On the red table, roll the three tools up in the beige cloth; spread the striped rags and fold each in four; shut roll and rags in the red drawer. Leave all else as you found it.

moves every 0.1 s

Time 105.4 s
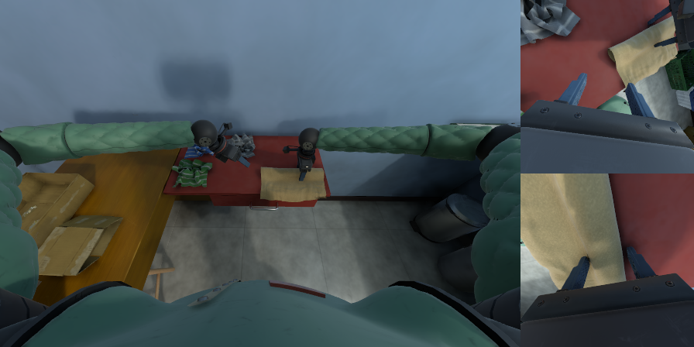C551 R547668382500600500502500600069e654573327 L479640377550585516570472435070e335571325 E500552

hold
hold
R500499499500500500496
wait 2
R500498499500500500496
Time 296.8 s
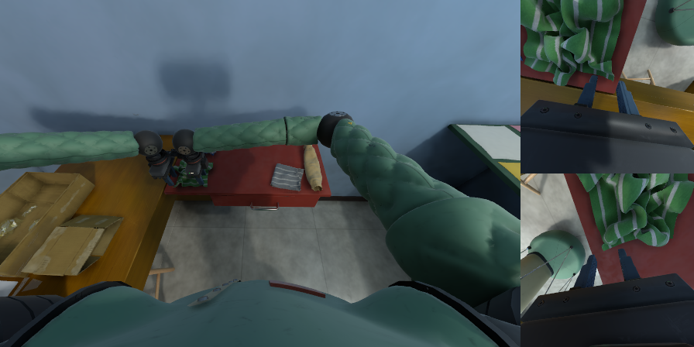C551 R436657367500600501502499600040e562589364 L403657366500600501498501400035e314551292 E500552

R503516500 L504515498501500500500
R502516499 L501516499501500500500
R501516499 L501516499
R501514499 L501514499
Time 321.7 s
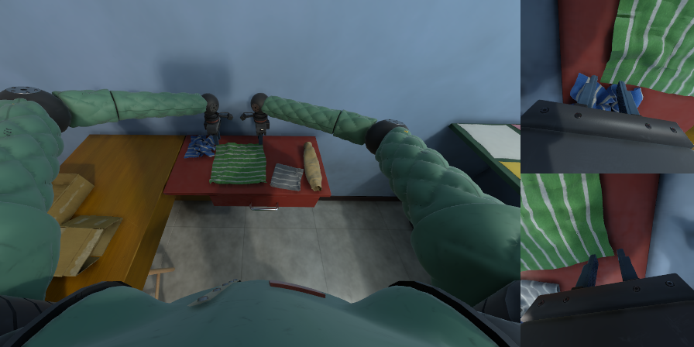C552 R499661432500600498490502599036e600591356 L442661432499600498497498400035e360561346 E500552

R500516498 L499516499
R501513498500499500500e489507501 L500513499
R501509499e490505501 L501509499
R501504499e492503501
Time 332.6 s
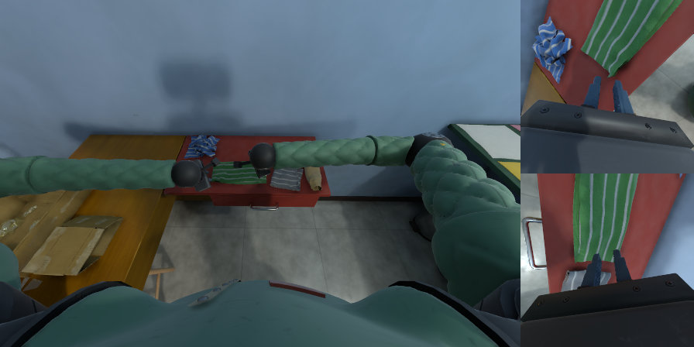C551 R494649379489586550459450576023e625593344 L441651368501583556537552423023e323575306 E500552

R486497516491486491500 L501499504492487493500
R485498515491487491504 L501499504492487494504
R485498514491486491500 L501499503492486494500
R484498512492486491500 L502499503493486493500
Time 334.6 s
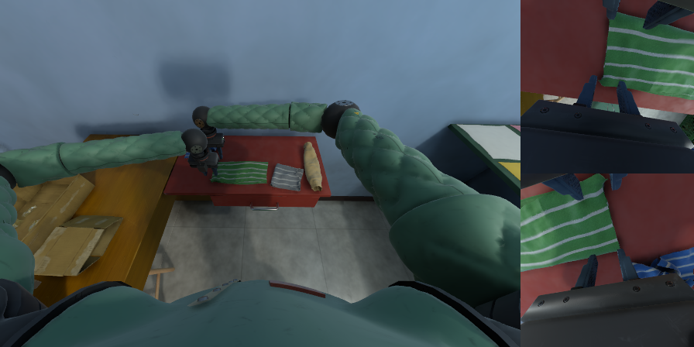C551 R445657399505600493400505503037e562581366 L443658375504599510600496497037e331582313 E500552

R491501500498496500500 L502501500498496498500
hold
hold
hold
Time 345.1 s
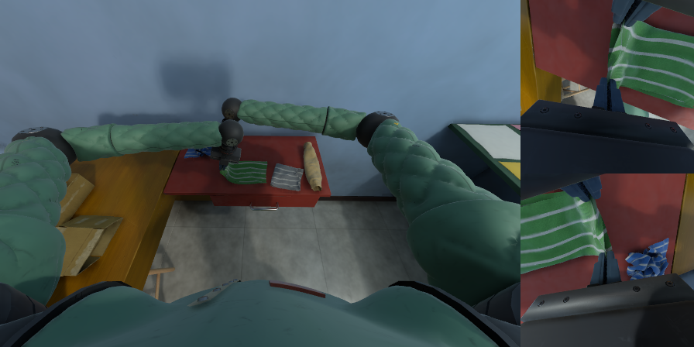C552 R457646399469595492405469499003e592587360 L458647375469595508595532501003e353582338 E500552

R519488498500501506500 L518488499500501506500e524479525
R521490499500501506500 L519489499500501506500e527473527
R520491498500501506500 L520492498499501506500e528474526
R521492499500501506500 L521493499499500506500e531474526
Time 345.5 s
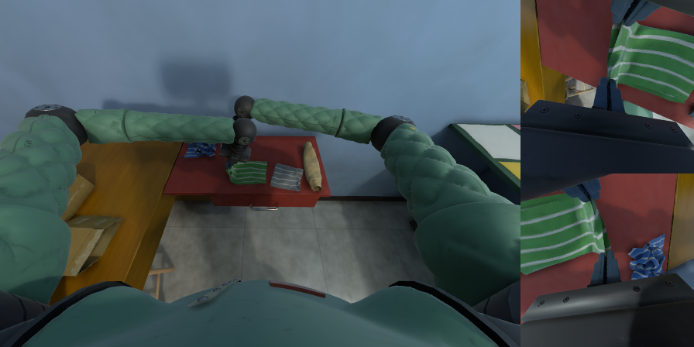C552 R465642398461592492408460501003e603588356 L465644375461592509592540499003e363572348 E500552

R522493499500501506500 L521493499500500506500e533473525
R521495499500501506500 L521494499500501506500e536473524
R521496498500501506500 L521496498500501506500e539474523
R522499498500500506500 L521498499500501507500e538477521
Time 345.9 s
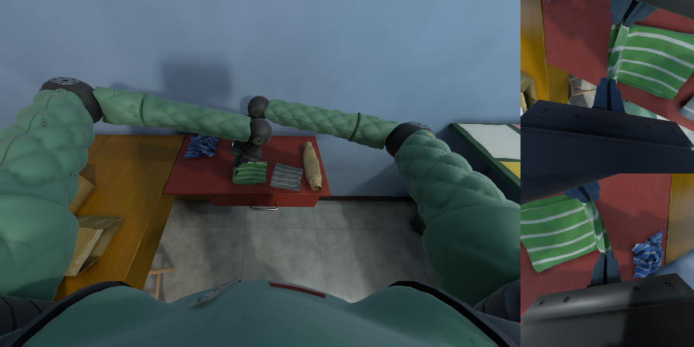C552 R474640398453588493412453502003e614590351 L473642374453588509588548499003e377560357 E500552

R522500499500500507500 L520500499500501507500e541475520
R521504499500501507500e510510491 L520503498500501507500e543477518
R520505499500501507500e519514484 L520504499500501506500e543480516
R519506498500501507500 L519506499500501506500e540490514
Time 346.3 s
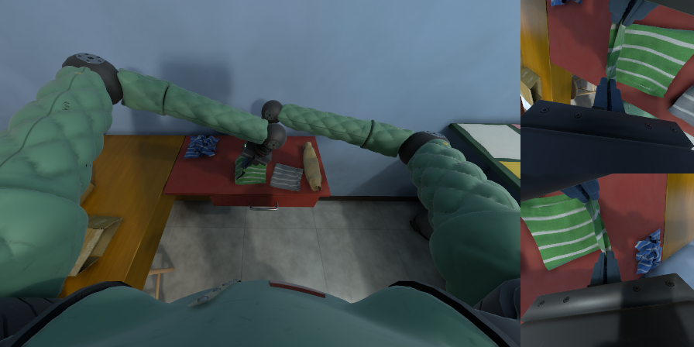C552 R482643398445583493417445502003e623593344 L481644374445583510583556497003e394550364 E500552

R519509498500501507500 L518507499500501506500e542492512
R518508499500501506500 L517509498500501506500e543489511
R517511499500501505500 L516510498500501505500e540495509
R516510499500501505500 L515510499500500504500e530507506
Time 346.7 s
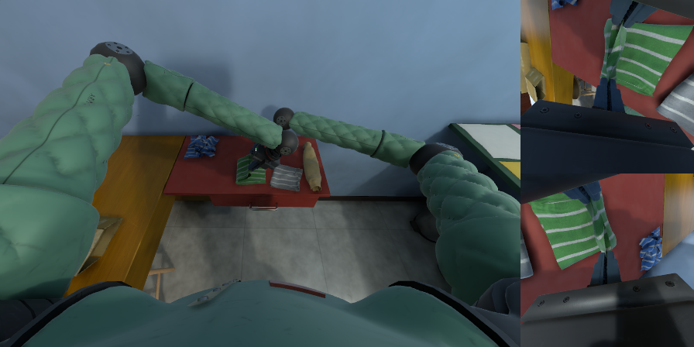C552 R489648397438578494422438504003e631599336 L488649374438578511578563496003e410545369 E500552

R514515499501501504500 L514514498500500504500
R513516499501501504500e508515487 L512515499500501504500
R513513500500501504500e506509487 L512513500501501504500
R513516498500500503500e505511488 L512515498501501503500
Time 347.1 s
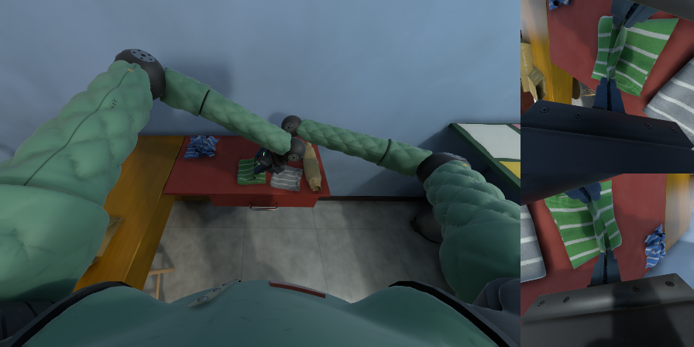C551 R496654397433574495426433504003e636603330 L494655374434574512574567496003e420549370 E500552

R512519498500500503500e504514489 L512517497500501502500
R510517499 L510516499500501502500
R510518499500501502500 L510517499500500502500
R508513499 L507513499500500501500
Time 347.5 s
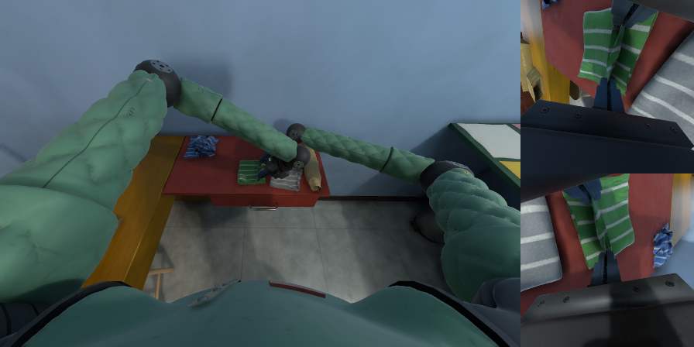C551 R500662397431572495428431504003e639607326 L498662374431572512572569496003e428555371 E500552

R506510499 L505510499500501501500
R502503500
R499501499 L500501499
hold
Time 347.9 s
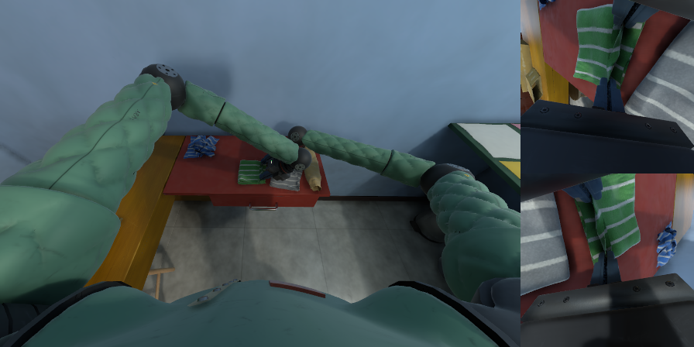C551 R501664397431572496428431505003e639608324 L499664374431571513571570495003e430557371 E500552

hold
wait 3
R498498499 L498499498
hold
L498499499
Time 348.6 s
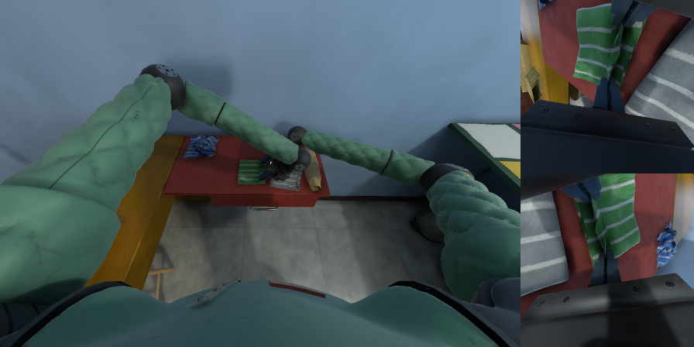C551 R501664397431572496428431504003e639608324 L499664374431571513571570495003e430557371 E500552

hold
R500498499500500501500
hold
R500498499500500500513 L500497499500500500513
R500497499 L501496499
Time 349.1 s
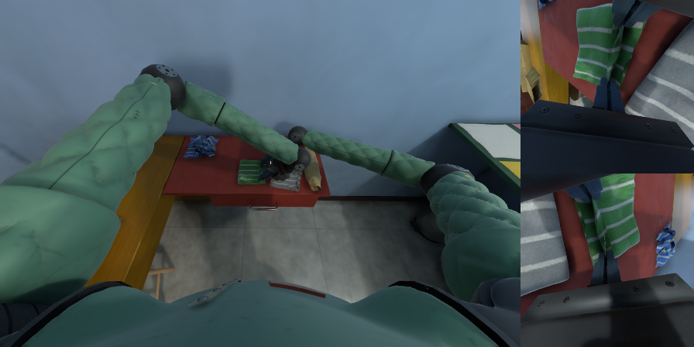C551 R501663397430571496429430505003e639609324 L499664374431571513571570495003e430557371 E500552

R500496499 L501496499
hold
hold
hold
hold
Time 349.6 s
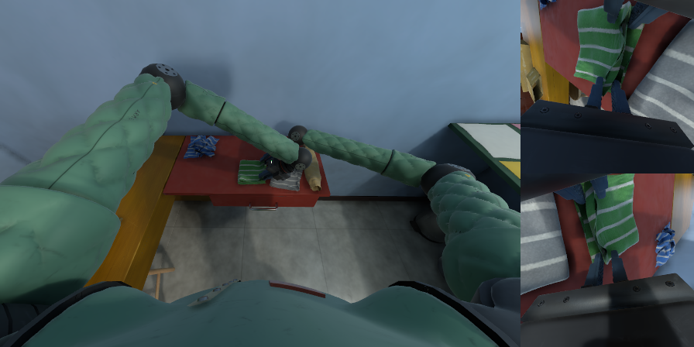C551 R501663397430571496428430505016e640608324 L499664374431571513571570495016e430557371 E500552

R502497499 L502496499
R506494499 L505494499
R510491499 L510491499
R512489499 L513489499
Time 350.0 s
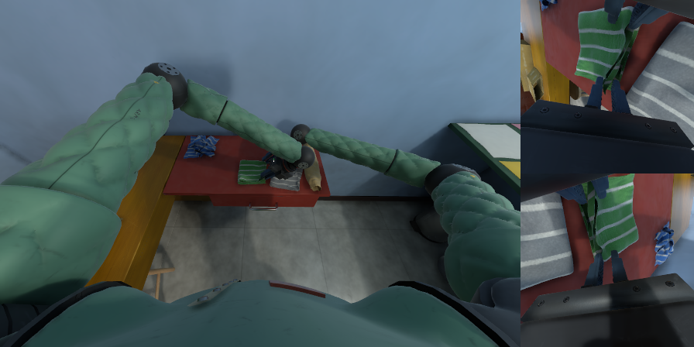C551 R504661397430571496428430504016e642607323 L502661374431571513571570495016e432557371 E500552

R514488499 L514488499
R514488499 L513489499e518490501
R511488499500500498500e506492500 L511488499500499498500e514487500
R510487499500500496505e502486504 L510486499500499496504
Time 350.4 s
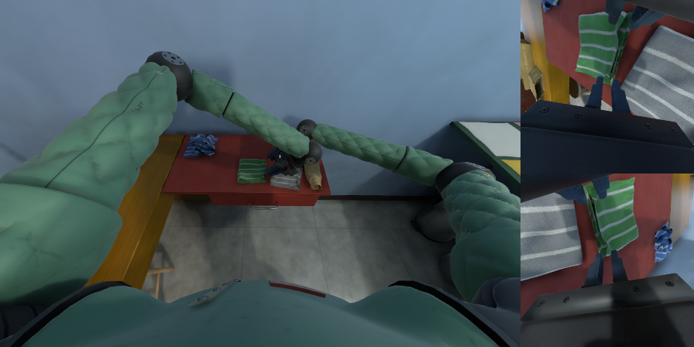C552 R510655397431572496427431505016e645604321 L508656374432572512572569495016e437552371 E500552

R506482500500500492500 L506483499500499491500
R502487497500500488503 L502487498500500488506
R500485499500500489500 L501486499501500489500
R501489499500500492500 L500490499500500492500
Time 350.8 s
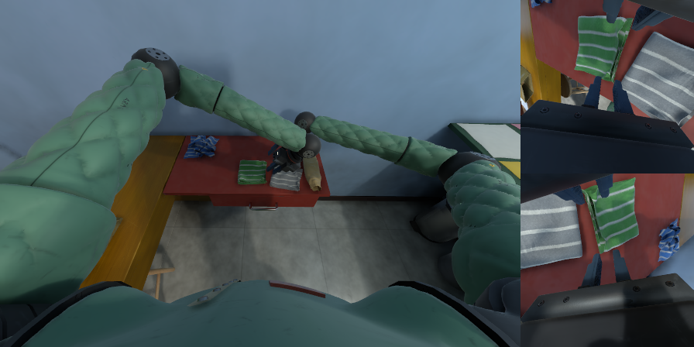C551 R512651397442581496419442505022e646597325 L510651373443581512582558496022e430549371 E500552

R502494499 L501494499500500496500
hold
hold
hold
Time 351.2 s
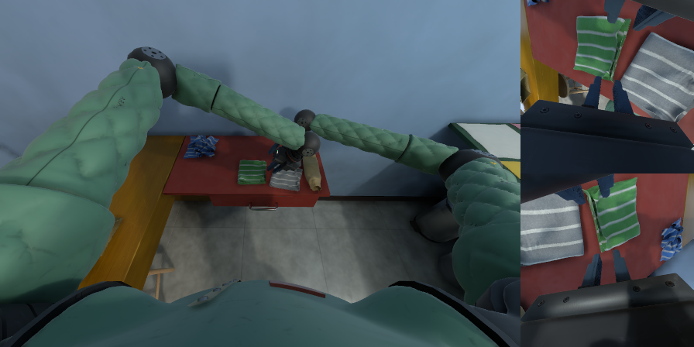C551 R512650397443582496418444505022e645595326 L510651374445582512583556496022e427548371 E500552

hold
hold
R498498499
R497499499 L498498499
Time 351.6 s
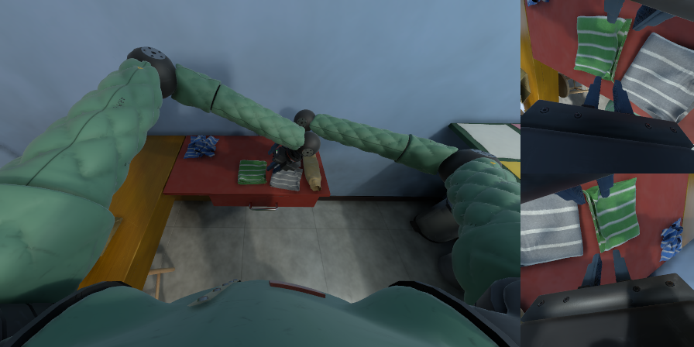C551 R512650397443582496418444505022e645595326 L510651374445582512583556496022e428548371 E500552

hold
L499499499
hold
hold
R497495499499502497500 L491495499499501497500
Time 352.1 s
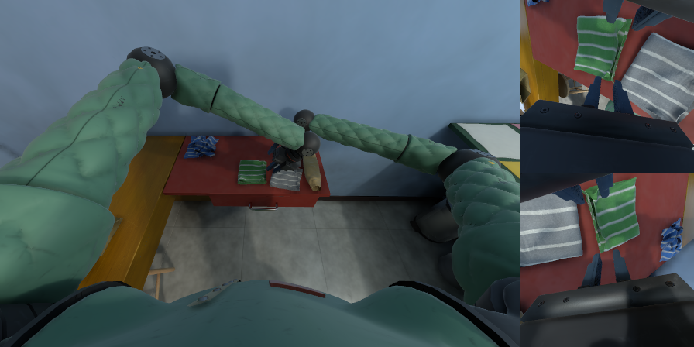C551 R511650397443582496418444505022e645595326 L509651374445582512583556496022e427548371 E500552

R493492499497504493503 L481492499497503494503
R487488500496505489500 L469488501495505491500
R484487501496507487505 L462487503494507488504e440493489
R483490501495509486500e473486527 L458489504493509488500e437493486
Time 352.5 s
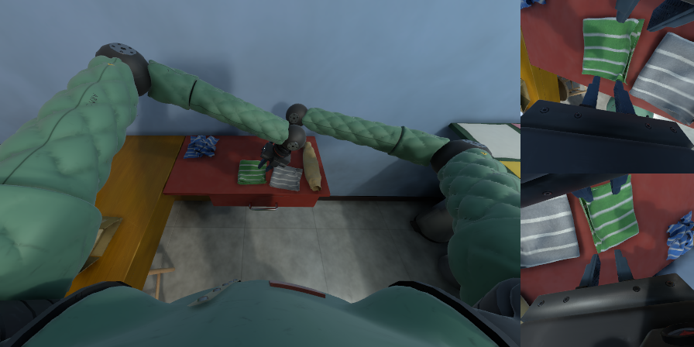C551 R507646397454589495412455514027e639591333 L499646374455589510588546487026e408544368 E500552

R483493501495510488500e472488525 L458493504493511490500e440497484
R482495503496512490500 L459495506494513493500e448497483
R483499504497514492500 L460498507495515494500
R481498505497515493500 L459498509495516495503
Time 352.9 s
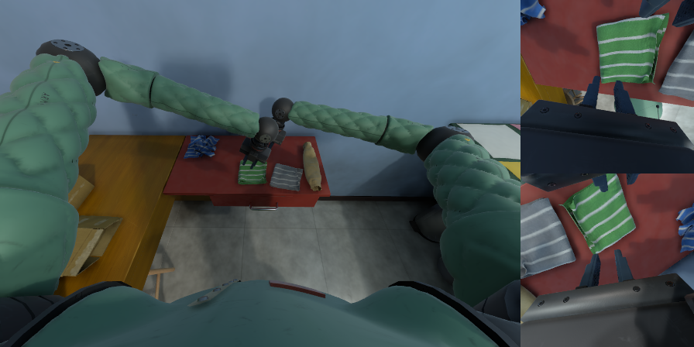C552 R501645399467594495410470532027e631587342 L483645377468594509588533467026e385542361 E500552

R480497505497515493503 L457498510495516495500
R480497505497515493500 L458498511496516495500e457499477
R479498506497515493504 L458498512496516495500e459497476
R480498506497514494500 L460498512495516496500
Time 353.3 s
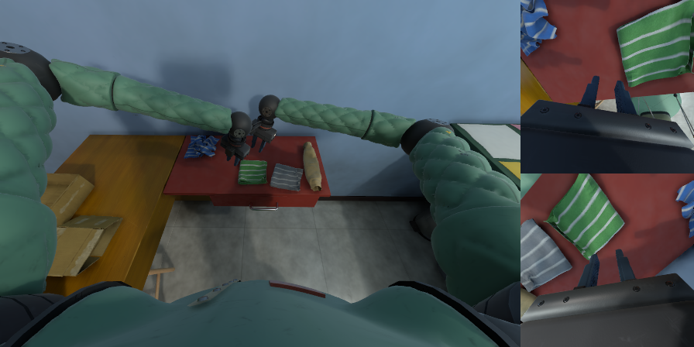C552 R493645402476597497417481552031e621585349 L466645382477597509580524445029e366540351 E500552

R479498506498514494500 L461499513495517496500
R479498506498515493500 L461499514495517495503
R477498505497515493500 L462499514495516495500e469503476
R476498505497515494503e463498515 L462498514496516495500e475502478
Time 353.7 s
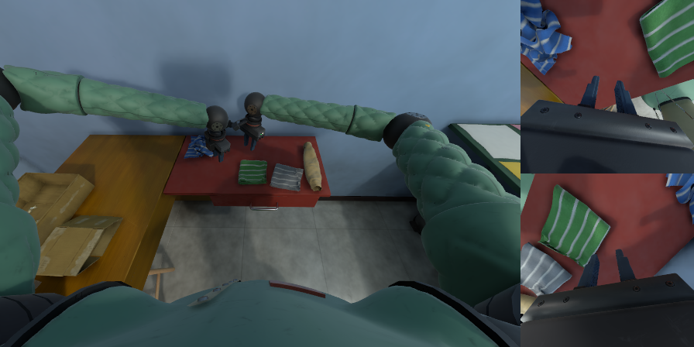C552 R484644405484599497428491569031e608584355 L449645389486599506566514426030e350540340 E500552

R476499504498515494500 L465499513496516496503e478502481
R475499505499516495500 L466499513497516497500
R473501504499517496500 L467500513498516498500
R471502504500517497500 L467502513498515498500
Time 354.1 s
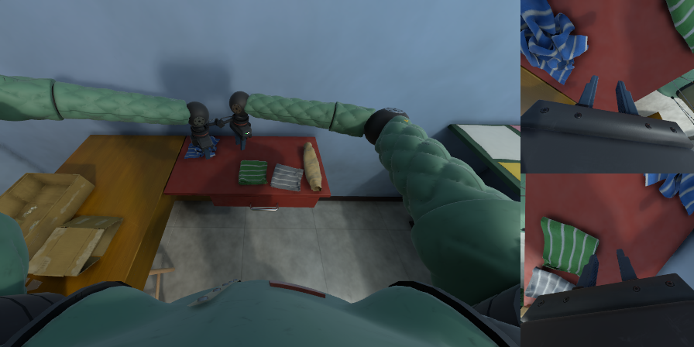C552 R474646407491600497446498584034e595584360 L435646395492600503547507412033e341541331 E500552

R468503504500517497500 L467503514499515498500
R466505504500518498500 L467505515499515498500e491505490
R465506504500518498500e456506507 L468506515499515498500
R465507504501517497500 L470507515498515498500
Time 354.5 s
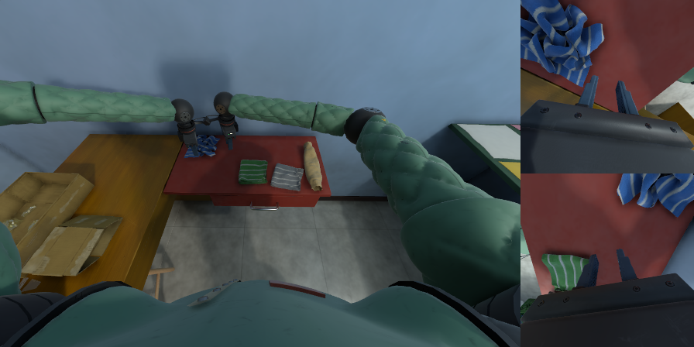C552 R460647409495600498469500595034e581585363 L421648401496600502528504404033e335542325 E500552

R463506504501517497503 L469507515499516498503
R461509503500517497500 L469509515499516498500
R462509503500517498500 L472509515499514498500
R468507502501514498500 L478507513499512498500
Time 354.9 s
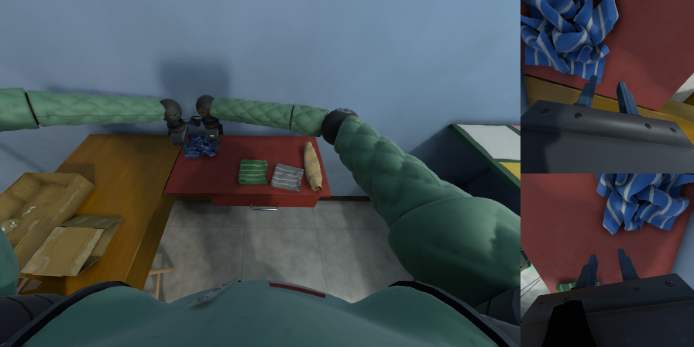C552 R444652411499600499493501600037e562587364 L409652408500600501506501400036e332545321 E500552

R478505502501510499500 L485504508499509499500
R488501500 L493501504
R497499499500502500500
R501498499
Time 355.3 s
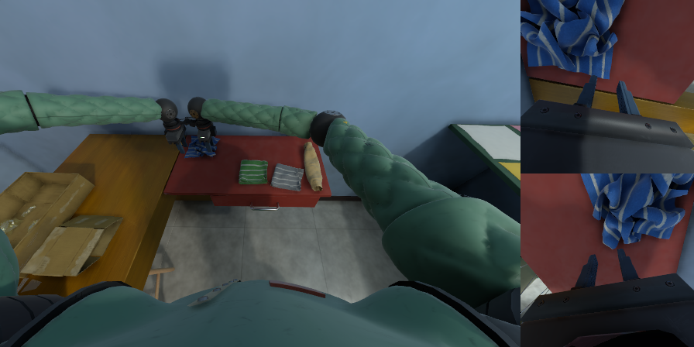C552 R438653412500600499502501600037e555588364 L405654411501600499498499400036e332546320 E500552

hold
hold
hold
R502498499 L502498499
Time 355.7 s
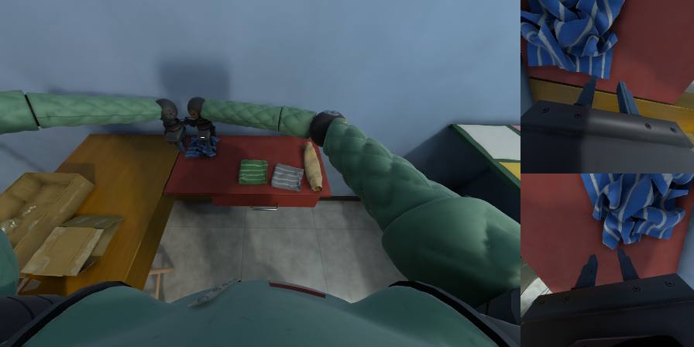C552 R438653412500600499502501600037e555588364 L405654411501600500498500400036e332547320 E500552

R503498499 L503498499
R503498499
hold
hold
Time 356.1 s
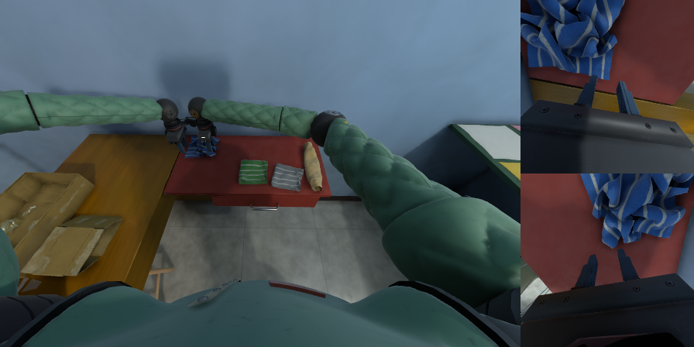C552 R438653412500600499502501600037e555588364 L405654411500600500498500400036e332547321 E500552

R499498499500504500500 L496497499500501500500e504500505
R497498499500508500500 L492496499500502500500
R494498499500513500500e485501499 L486494500501503500500
R492498498501516500500 L482494500500503500500
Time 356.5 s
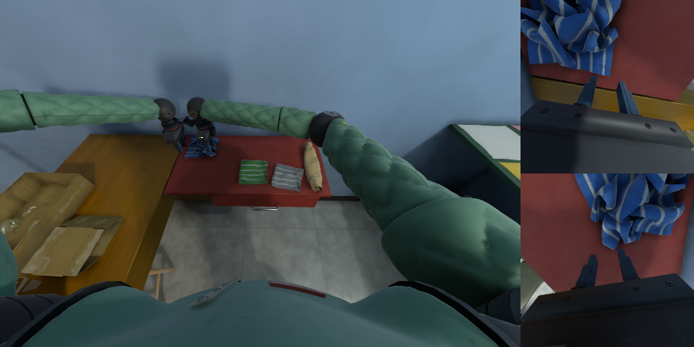C552 R437654412500600499513501599037e554588364 L402653411501600500495500400036e331545319 E500552

R491497498501517500500 L480493500500503500500
R491498498500518500500 L480493501500504501500
R490498499500518500500 L481493501500504501500
R489498499500518500500 L483493501500504500500
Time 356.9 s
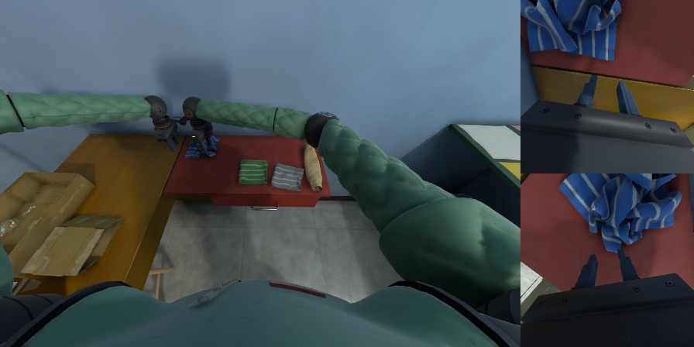C552 R433653412500600499538500593037e550589364 L394651412500600500490500401036e328545315 E500552

R489498499500518500500 L482493501501504500500e498500497
R489498499500518500500 L483494501501503500500
R488497499500518500500 L484494501500503500500
R488498499501518500500e477501496 L484495500500504501500
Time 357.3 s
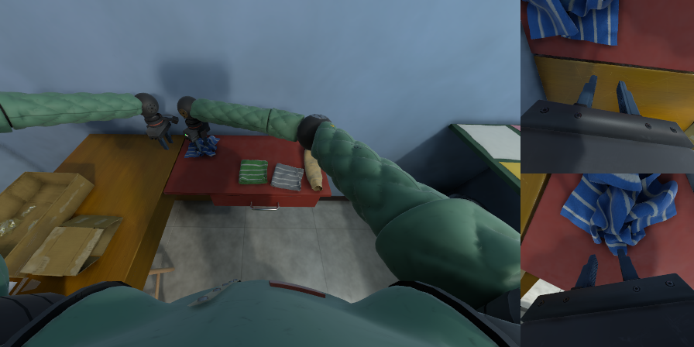C552 R427653412500600499560500580037e544591363 L386649413501600500485500401036e326545312 E500552

R488499498501518500500 L484494501500504501500
R488498499500517500500 L485494501500504500500
R487499499500518500500 L485495501500504500500
R487499499500518500500 L486495501500505500500
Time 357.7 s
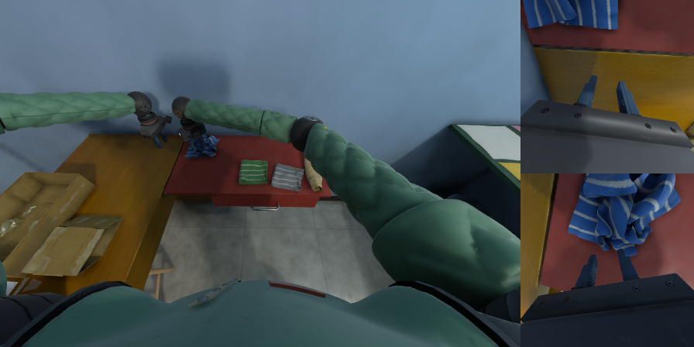C552 R422653413501600499579500561037e538592361 L379648414500600500479500402036e324545309 E500552

R486501498501518500500 L487494501500505500500
R486502499501518500500 L487494501500505501500
R486503499501518500500 L488494501500505501500
R485504499500517500500 L489495501500505500500
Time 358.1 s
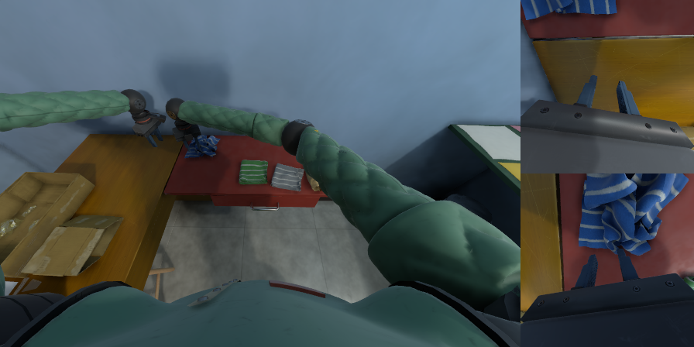C552 R416655412501600500592499538037e531593359 L374647415500600500472500404036e323545307 E500552

R485506499500517499500e468501491 L488495501500505500500
R483507499501518499500e467500490 L488496501500506500500
R483506499501518499500 L489495501500506500500
R484507498500517500500 L491495501500505500500e504501507
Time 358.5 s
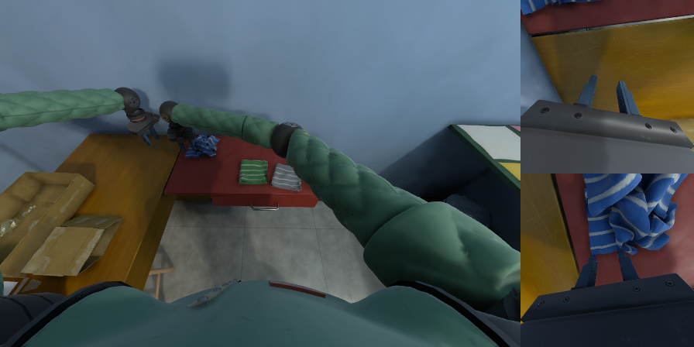C552 R409658413502600500599498513037e522594357 L368645416500600500464500407036e322545306 E500552

R487505499500514500500 L493496501501504500500e504501507
R491503499501510500500 L495497501501503501500
R495501499501506500500
L500496500500501500500
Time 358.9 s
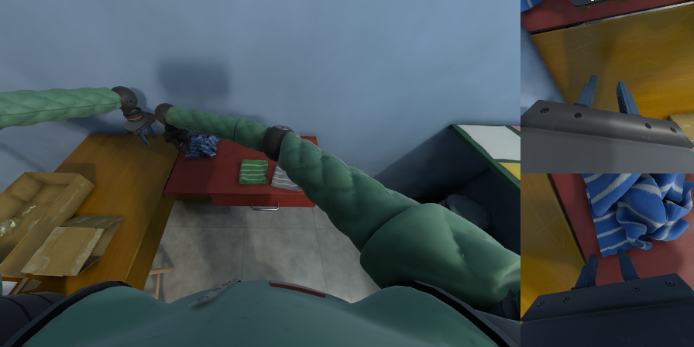C552 R404660413503600499600497498037e516595355 L366645417500600501460500408036e322544305 E500552

hold
hold
R501502499
R501506499
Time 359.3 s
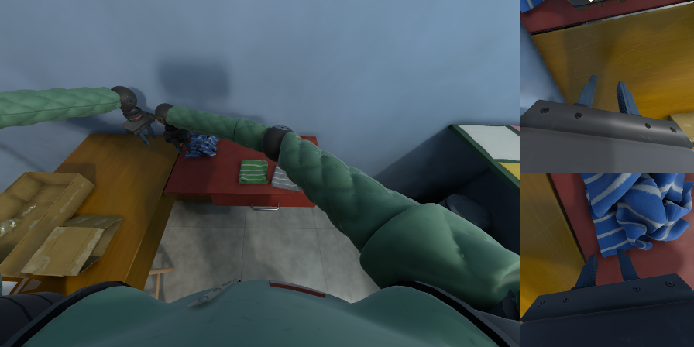C551 R404661413502600500600498497037e516595354 L366644417500600500460500409036e322544305 E500552

R501511498
R501514498
R501512498
R501508499
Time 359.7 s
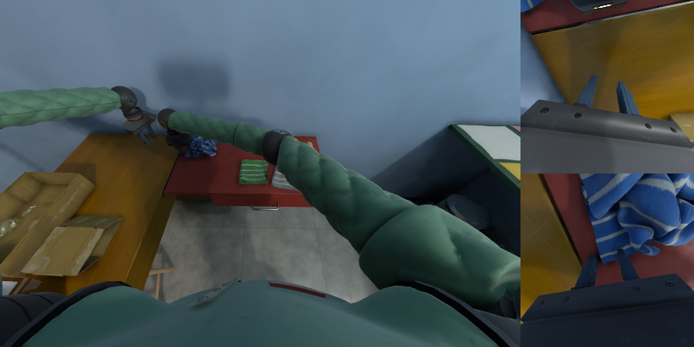C552 R404667413503600500600497497037e515598353 L366645417500600500460500409036e322544305 E500552

R501503499
hold
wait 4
R501500499
R501501499
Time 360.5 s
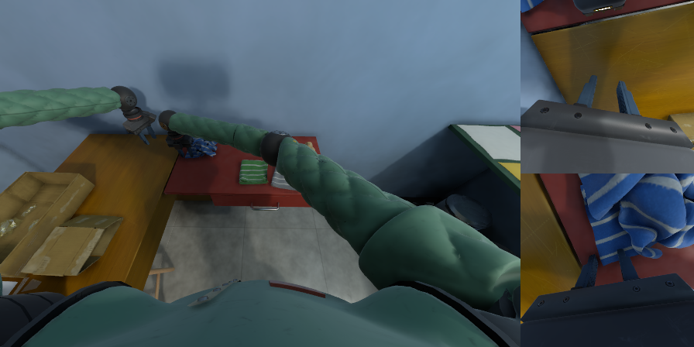C551 R404668413503600500600497497037e515598353 L366644417500600500460500409036e322544305 E500552

R501502498
R501502499500500500492
R503502499
R505501499500500501487
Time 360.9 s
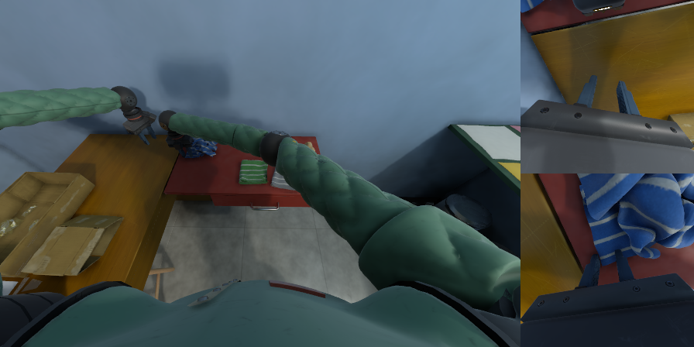C551 R405668413503600500600497497024e514598353 L366645417500600500460500409036e322544306 E500552

R506501498
R505501498500500502495
R505501499500500504500
R505500499500500506497
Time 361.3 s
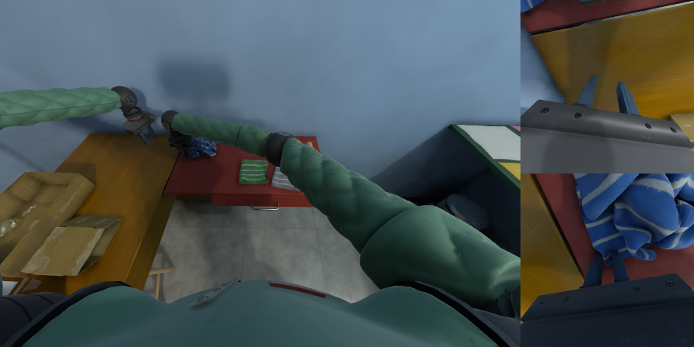C551 R406668413499600500600501497016e518600354 L366645417500600500460500409036e322544306 E500552

R505500499500500508500
R504501498500500509500
R503501499500500510500
R503501499500500509500
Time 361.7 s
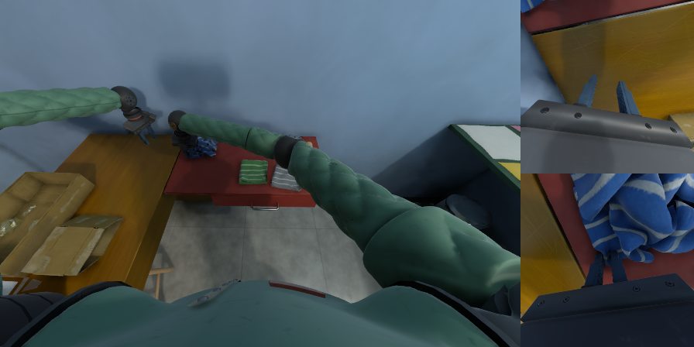C551 R406668413487599500599513498015e526604354 L366644417500600500460500409036e322544306 E500552

R505502499500500506500
R506503499500500503493
R505504499500500501493
R504503499500500500493
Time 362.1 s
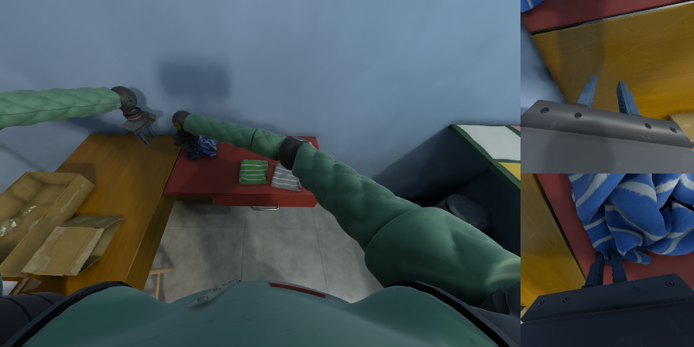C551 R407667413483599500598517498015e530606355 L366645417500600500460500409036e322544306 E500552

hold
R503502499
hold
R501501499500500500495
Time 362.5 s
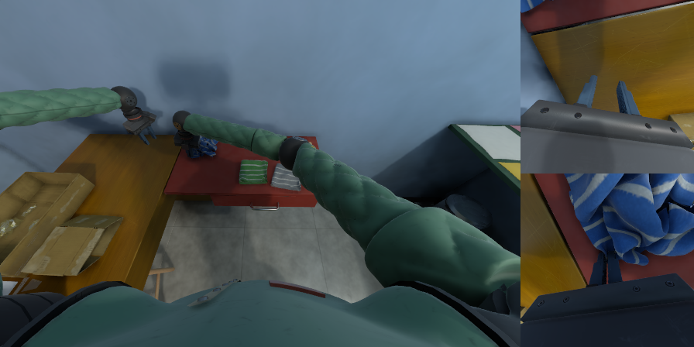C551 R408668413483599500599517498003e530606355 L366645417500600500460500409036e322544306 E500552

R501501499
hold
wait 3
R501495498500500501500
R502489497
